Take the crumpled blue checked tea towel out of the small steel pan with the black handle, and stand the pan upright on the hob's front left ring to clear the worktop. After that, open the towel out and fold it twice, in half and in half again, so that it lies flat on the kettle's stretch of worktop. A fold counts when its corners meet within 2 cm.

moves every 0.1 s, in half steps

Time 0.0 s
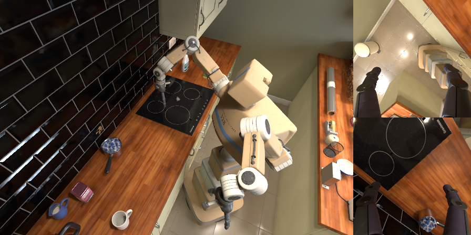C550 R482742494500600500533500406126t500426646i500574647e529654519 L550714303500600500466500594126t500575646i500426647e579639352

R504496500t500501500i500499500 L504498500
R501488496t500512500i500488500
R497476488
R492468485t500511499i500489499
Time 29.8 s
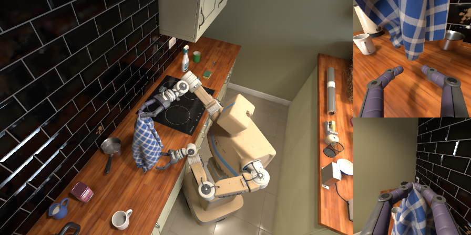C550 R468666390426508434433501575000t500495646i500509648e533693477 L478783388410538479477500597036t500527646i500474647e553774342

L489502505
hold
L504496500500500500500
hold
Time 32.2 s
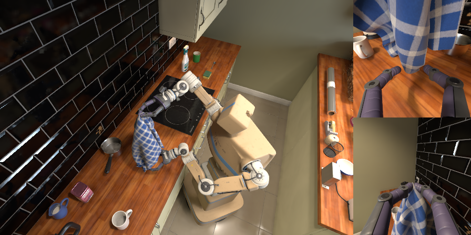C550 R468666390426508434433501575000t500495646i500509648e533693477 L466784387411538476474500596045t500532646i500469647e554779350

hold
hold
hold
Lt500495500i500505500
hold
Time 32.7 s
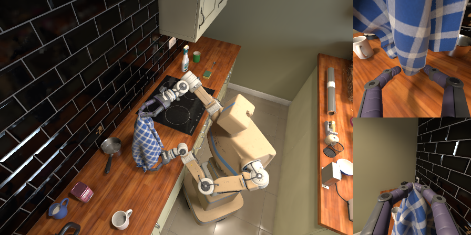C550 R468666390426508434433501575000t500495646i500509648e533693477 L466784386411537475473500596044t500531646i500470647e554779350

Lt500495500i500505500
Lt500495500i500505500
Lt500495500i500505500
Lt500495500i500505500
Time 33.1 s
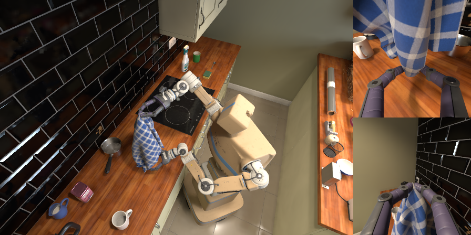C550 R468666390426508434433501575000t500495646i500509648e533693477 L466784386411537475473500596031t500524646i500476647e554779350

Lt500495500i500505500
Lt500495500i500505500
Lt500495500i500505500
Lt500495500i500505500
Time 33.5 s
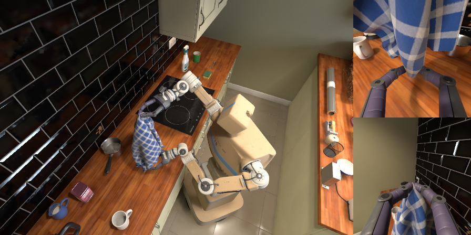C550 R468666390426508434433501575000t500495646i500509648e533693477 L466784386411537475473500596019t500518646i500482647e554779350

Lt500495500i500505500
Lt500495500i500505500
Lt500495500i500505500
Lt500495500i500505500
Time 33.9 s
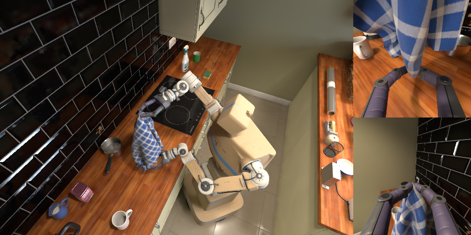C550 R468666390426508434433501575000t500495646i500509648e533693477 L466784386411537475473500596008t500512646i500487647e554779350

Lt500495500i500505500
Lt500495500i500505500
Lt500495500i500506500
Lt500494500i500506500
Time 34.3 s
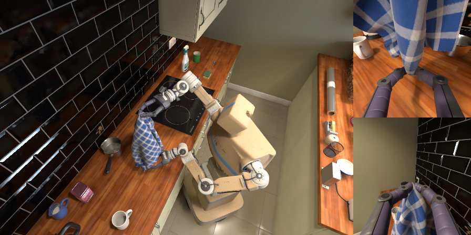C550 R468666390426508434433501575000t500495646i500509648e533693477 L466784386411537475473500596000t500507647i500491648e554779350

Lt500493499i500508499
Lt500492496i500511495
Lt500482490i500526486
Lt500473484i500538475
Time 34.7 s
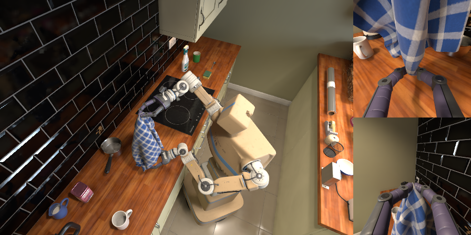C550 R468666390426508434433501575000t500495646i500509648e533693477 L466784386411537475473500596000t500506647i500491648e554779350

Lt500470482i500542472
Lt500471482
hold
hold
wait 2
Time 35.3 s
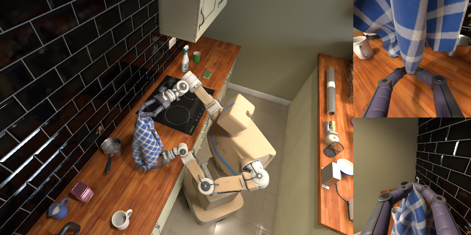C550 R468666390426508434433501575000t500495646i500509648e533693477 L466784386411537475473500596000t500506647i500491648e554779350

hold
hold
R501506506 L508484481
R496516513502502498500 L513468462
R491528521502504498500 L517454441498498502500
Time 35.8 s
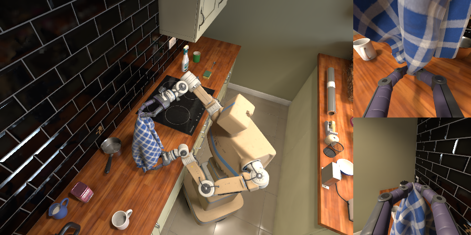C550 R467669392425509434434501575000t500495646i500509648e532693479 L467780381411537475473500596000t500506647i500491648e554778347

R489532526502506498500 L519446427498496502500
R489534528504504498500 L521442423498496502500
R489536528503504496500 L521440423498496502500
R489538526503506496500 L519436427497496504500
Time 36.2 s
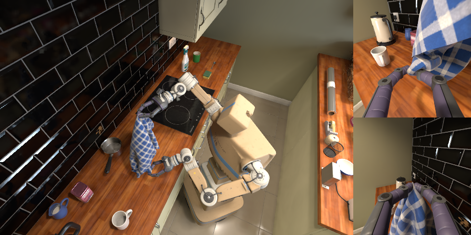C550 R463677398423512437437501578000t500495646i500509648e528696486 L470768366411535473471501596000t500506647i500491648e555775334

R489542524503506496500 L519432427
R491546521503504496500 L518428435499496504500
R490554519503504496500 L515422442497496506500
R490566517503504496500 L512416450495496509500
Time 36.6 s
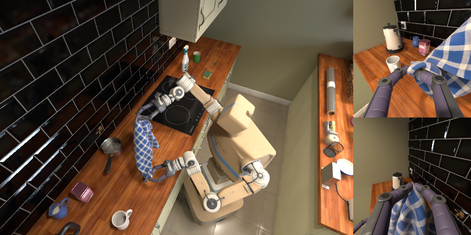C550 R461688403421516440440501580000t500495646i500509648e525700491 L473753352410531470469502595000t500506647i500491648e556772327

R492576513505502493500 L511412456493498511500
R495578507505500493500 L510410465494500513500
R496580502505500493500 L510406469494500513500
R498580498505502491500 L509404473496498513500
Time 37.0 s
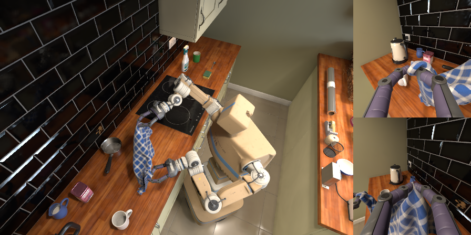C550 R459706404422521441440501580000t500495646i500509648e520706495 L474734345408523469469503595000t500506647i500491648e556767325

R498578496505502491500 L507404475496498513500
R499578492505500493500 L505404479494500513500
R501576488503500494500 L506404483494500513500
R502580482505498493500 L507400489496500513500
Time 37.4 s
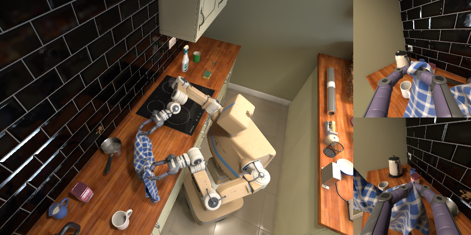C550 R458722402423527443441502581000t500495646i500509648e515712495 L475714341406514468468504595000t500506647i500491648e554759327

R503580475507496493500 L505402491498500512500
R504582467507494495500 L503400496499502512500
R507578461507494495500 L504404500499502510500
R507578457507494495500 L502400504497502510500
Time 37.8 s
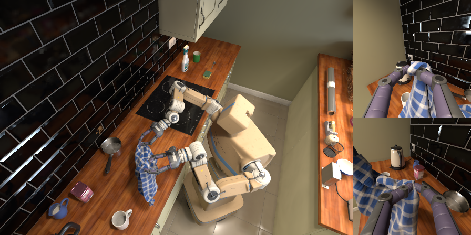C550 R458740395426533442438500578000t500495646i500509648e511718491 L475694340405507469469503595000t500506647i500491648e551749334

R507576455507494495500e484528466 L502400504497502510500
R509572457505494495500 L503406506499502512500
R509568459505494495500 L505412505499502512500i500541472
R508552469503494496500 L504432503499502508500
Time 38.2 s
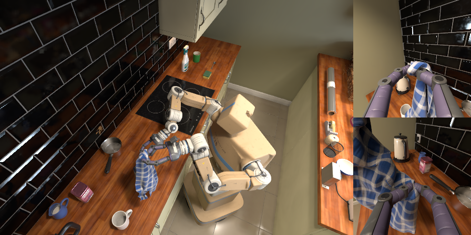C550 R459755386430539440435499576000t500496646i500509648e508724484 L474676341404500471471501596000t500506647i500491648e551737341

R505532479504496498500 L504452501499502506500
R505516489 L504474501
hold
hold
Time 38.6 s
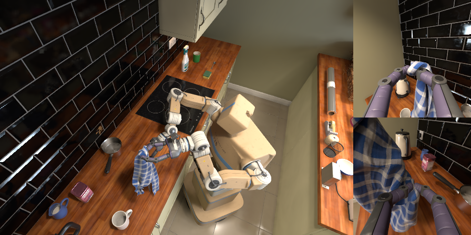C550 R459759384431540440434499575000t500496646i500509648e507726482 L474671342404498471471501596000t500506647i500491648e552733344

hold
hold
hold
R504496498
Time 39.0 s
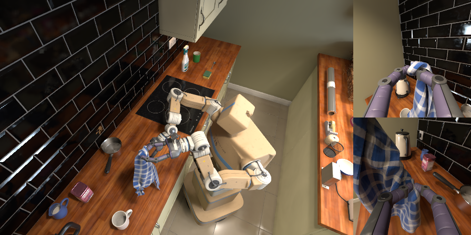C550 R459759384431540440434499575000t500496646i500509648e507726482 L474671342404498471471501596000t500506647i500491648e552733344

L504496500
hold
hold
hold
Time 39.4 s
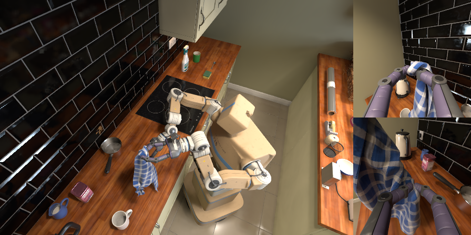C550 R459759384431540440434499575000t500496646i500509648e507726482 L474671342404498471471501596000t500506647i500491648e552733344

hold
hold
L504498500
hold
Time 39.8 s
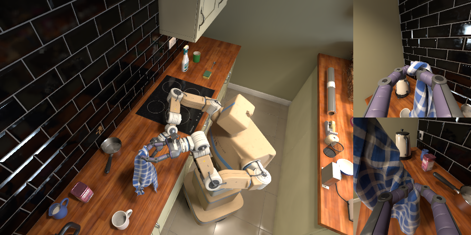C550 R459759384431540440434499575000t500496646i500509648e507726482 L474671342404498471471501596000t500506647i500491648e552733344

hold
hold
hold
hold
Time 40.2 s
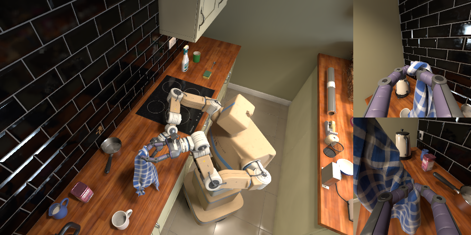C550 R459759384431540440434499575000t500496646i500509648e507726482 L474671342404498471471501596000t500506647i500491648e552733344

hold
hold
hold
hold
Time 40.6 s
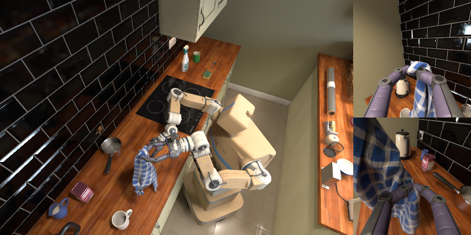C550 R459759384431540440434499575000t500496646i500509648e507726482 L474671342404498471471501596000t500506647i500491648e552733344

hold
hold
hold
hold
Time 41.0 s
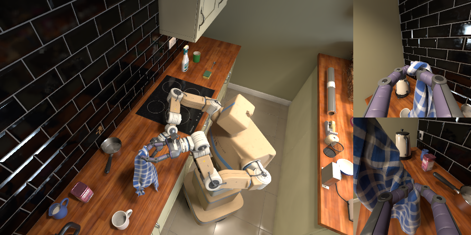C550 R459759384431540440434499575000t500496646i500509648e507726482 L474671342404498471471501596000t500506647i500491648e552733344

hold
hold
hold
hold
hold
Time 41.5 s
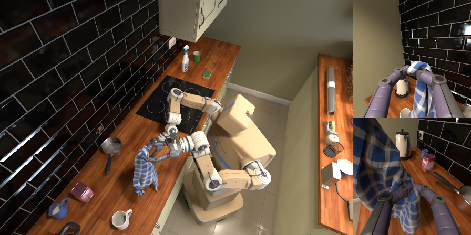C550 R459759384431540440434499575000t500496646i500509648e507726482 L474671342404498471471501596000t500506647i500491648e552733344

hold
hold
hold
R504494516t500526484i500459472
R506492530t500516490i500470482
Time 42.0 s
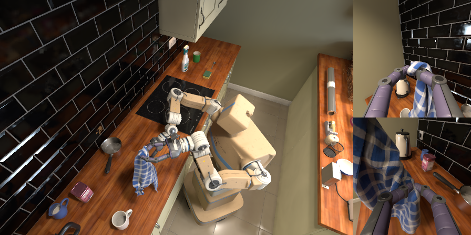C550 R459759385431540440434499575000t500496646i500509648e507726483 L474671341404498471471501596000t500506647i500491648e552733344

R507492537t500496497i500495494
R501496538t500482500i500513498
R485502544502506498500t500480500i500517498
R468512550503510494500t500481501i500519500
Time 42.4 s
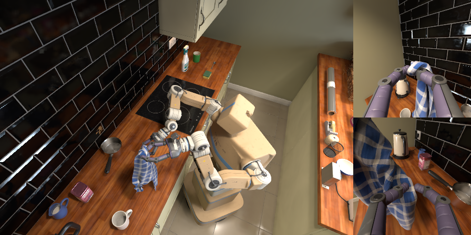C550 R458758393430540441435499576018t500481646i500516646e507726490 L474671342404498471471501596000t500506647i500491648e552733344

R451520558505514491500t500493500i500509500
R439526562507516489500t500499500i500502500
R431530561507518489500t500502500i500499501
R428534553507518491500
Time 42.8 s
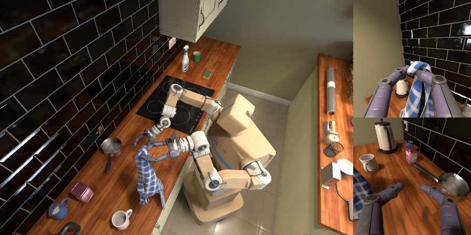C550 R446764406427547450444500583033t500474646i500524646e507729495 L474671342404498471471501596000t500506647i500491648e552733344

R425536542505514493500
R425538529503508496500
R424540521503506496500
R425540513503506496500
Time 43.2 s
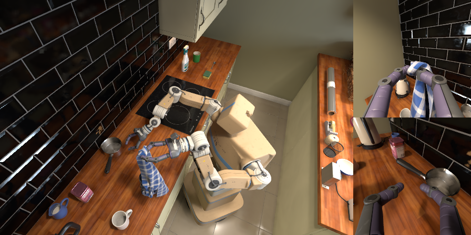C550 R429773414427553457450500587032t500475646i500524647e505734494 L474671342404498471471501596000t500506647i500491648e552733344

R425540509504506498500
R426538507502506498500
R444530505502504498500
R460520503
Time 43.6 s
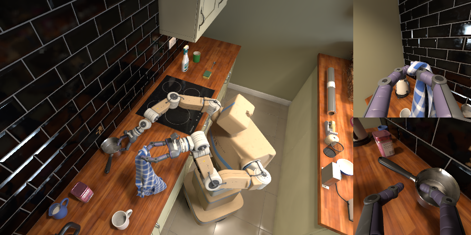C550 R414782416427556461453500588032t500475646i500524647e504739484 L474671342404498471471501596000t500506647i500491648e552733344

R482508502500502500500
hold
hold
hold
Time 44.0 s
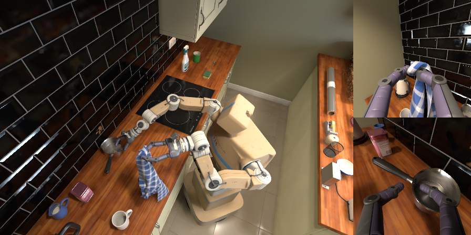C550 R411783417427556462454500589032t500475646i500524647e503740482 L474671342404498471471501596000t500506647i500491648e552733344

hold
hold
R504498498
R506498497
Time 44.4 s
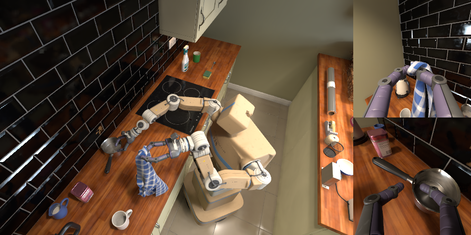C550 R411783416427556462454500589032t500475646i500524647e503740482 L474671342404498471471501596000t500506647i500491648e552733344

R506498497
hold
hold
hold
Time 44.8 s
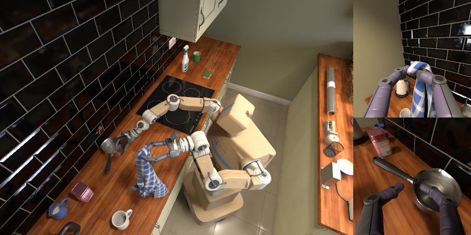C550 R411783416427556462454500589032t500475646i500524647e503740482 L474671342404498471471501596000t500506647i500491648e552733344

hold
hold
hold
hold
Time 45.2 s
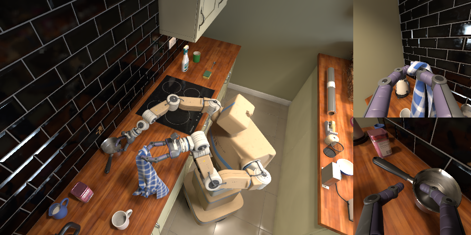C550 R411783416427556462454500589032t500475646i500524647e503740482 L474671342404498471471501596000t500506647i500491648e552733344

hold
hold
hold
hold
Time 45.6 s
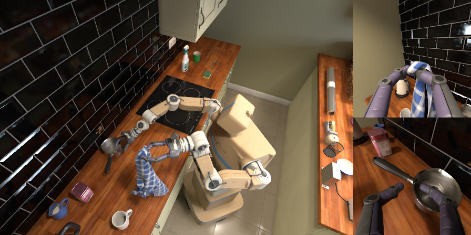C550 R411783416427556462454500589032t500475646i500524647e503740482 L474671342404498471471501596000t500506647i500491648e552733344

hold
hold
hold
hold
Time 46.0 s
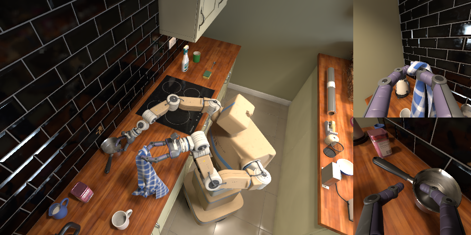C550 R411783416427556462454500589032t500475646i500524647e503740482 L474671342404498471471501596000t500506647i500491648e552733344

hold
hold
hold
hold
